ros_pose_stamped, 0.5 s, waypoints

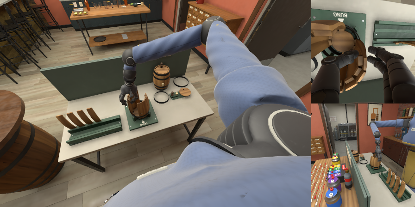R 710 -140 201, 4 21 -98, 22 95 21, 23, tips 0 -24 176, 15 22 178, -15 22 178. Base. Camera 124 -44 889, 54 -31 -79, -50 -87 0
pose: {position: {x: 0.7096, y: -0.1396, z: 0.2014}, orientation: {x: 0.114, y: 0.988, z: 0.105, w: 0.010}}
gripper: {position: 0.0235}
thumb: {thumb_x: 0.0000, thumb_y: -0.0237, thumb_z: 0.1761}
index: {index_x: 0.0152, index_y: 0.0224, index_z: 0.1780}
middle: {middle_x: -0.0152, middle_y: 0.0223, middle_z: 0.1778}
base: {forward: 0.0000, left: 0.0000, turn_left: 0.000}

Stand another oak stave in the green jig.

pose: {position: {x: 0.7081, y: -0.1474, z: 0.2549}, orientation: {x: 0.096, y: 0.990, z: 0.106, w: 0.007}}
gripper: {position: 0.0321}
thumb: {thumb_x: 0.0000, thumb_y: -0.0280, thumb_z: 0.1760}
index: {index_x: 0.0152, index_y: 0.0272, index_z: 0.1780}
middle: {middle_x: -0.0152, middle_y: 0.0263, middle_z: 0.1778}
